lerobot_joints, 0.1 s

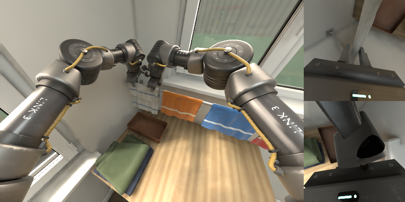R joints 111 -8 -113 53 -62 11 88, 715 25 382, 45 12 -89, 84 -39 37, 27. L joints 111 -1 -127 45 -64 16 29, 774 157 382, 45 11 -89, -84 38 -38, 29. Torso joints 796. Base. Head 3 39. Camera 136 4 743, 78 4 -63, 5 -100 0
{"right_j1.pos": 110.7, "right_j2.pos": -8.2, "right_j3.pos": -113.1, "right_j4.pos": 53.2, "right_j5.pos": -62.2, "right_j6.pos": 11.1, "right_j7.pos": 88.4, "right_grip.pos": 25, "left_j1.pos": 110.8, "left_j2.pos": -1.1, "left_j3.pos": -126.7, "left_j4.pos": 45.0, "left_j5.pos": -63.9, "left_j6.pos": 16.2, "left_j7.pos": 29.3, "left_grip.pos": 26, "t1.pos": 795.6, "forward.pos": 0.0, "left.pos": 0.0, "turn_left.pos": 0.0, "pan.pos": 2.9, "tilt.pos": 39.0}

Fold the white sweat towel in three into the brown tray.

{"right_j1.pos": 110.8, "right_j2.pos": -8.0, "right_j3.pos": -112.9, "right_j4.pos": 53.6, "right_j5.pos": -62.3, "right_j6.pos": 11.0, "right_j7.pos": 88.5, "right_grip.pos": 23, "left_j1.pos": 110.9, "left_j2.pos": -1.0, "left_j3.pos": -126.6, "left_j4.pos": 44.9, "left_j5.pos": -63.9, "left_j6.pos": 16.4, "left_j7.pos": 29.2, "left_grip.pos": 23, "t1.pos": 795.6, "forward.pos": 0.1, "left.pos": 0.0, "turn_left.pos": 0.0, "pan.pos": 2.9, "tilt.pos": 39.0}
